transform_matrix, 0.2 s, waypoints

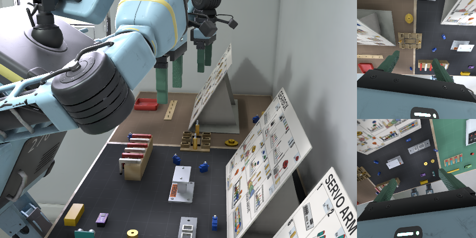R 430 -42 348, 0 0 -100, 0 -100 0, 110. L 415 438 290, 0 0 -100, -5 -100 0, 86. Base. Camera 650 -871 600, -22 91 -35, 97 24 0
right matrix: 1.000 0.000 0.000 0.430 0.000 -1.000 0.000 -0.042 0.000 0.000 -1.000 0.348; gripper: 0.110
left matrix: 0.999 -0.053 0.000 0.415 -0.053 -0.999 -0.004 0.438 0.000 0.004 -1.000 0.290; gripper: 0.086
base: 0.000 0.000 0.000

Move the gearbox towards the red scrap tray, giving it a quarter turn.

left matrix: 0.982 -0.189 -0.001 0.442 -0.189 -0.982 -0.004 0.444 0.000 0.004 -1.000 0.276; gripper: 0.053
